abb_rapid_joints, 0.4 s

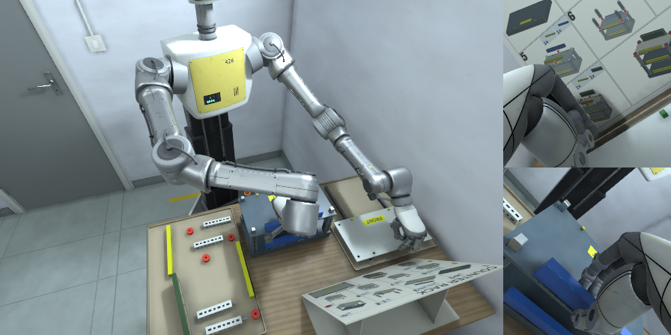R joints 78 27 -65 61 120 -101 -121, 648 -47 170, -1 22 -97, -98 20 5, 25, tips 15 30 135, 25 71 136, 7 71 136, -11 46 60. L joints 47 24 -23 55 35 -44 3, 871 278 55, 20 -5 -98, -95 24 -21, 0, tips 22 -48 87, 19 -52 135, 7 -47 81, -11 -43 72. Torso joints 825. Base. Camera 1001 -354 871, -62 34 -71, 50 87 -2
T_ROB_R: MoveAbsJ [77.6,26.6,-64.6,60.7,119.6,-101.2,-121.0], vmax, fine, tool0;
T_ROB_R: g_MoveTo 24.8;
T_ROB_R: Set_thumb [15.1,29.9,134.6];
T_ROB_R: Set_index [24.9,70.9,135.8];
T_ROB_R: Set_middle [7.0,71.0,135.8];
T_ROB_R: Set_ring [-10.7,46.4,59.9];
T_ROB_L: MoveAbsJ [46.8,23.9,-22.9,55.1,35.2,-44.0,3.0], vmax, fine, tool0;
T_ROB_L: g_MoveTo 0.0;
T_ROB_L: Set_thumb [22.5,-47.6,86.9];
T_ROB_L: Set_index [19.0,-52.1,134.7];
T_ROB_L: Set_middle [6.7,-46.8,80.6];
T_ROB_L: Set_ring [-11.1,-43.1,71.6];
Set_torso [825.1];
Set_base [0.0,0.0,0.0];

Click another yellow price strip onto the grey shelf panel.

T_ROB_R: MoveAbsJ [78.6,28.9,-62.6,62.7,122.2,-101.0,-115.1], vmax, fine, tool0;
T_ROB_R: g_MoveTo 23.0;
T_ROB_R: Set_thumb [15.1,30.1,134.6];
T_ROB_R: Set_index [25.4,70.3,135.8];
T_ROB_R: Set_middle [7.0,70.5,135.8];
T_ROB_R: Set_ring [-10.7,43.4,70.9];
T_ROB_L: MoveAbsJ [47.2,22.9,-23.3,51.5,35.9,-41.3,1.6], vmax, fine, tool0;
T_ROB_L: Set_thumb [22.2,-47.6,86.8];
T_ROB_L: Set_index [18.9,-52.9,135.1];
T_ROB_L: Set_middle [6.7,-46.8,80.5];
T_ROB_L: Set_ring [-11.1,-43.1,71.5];
Set_base [0.1,-0.1,0.0];
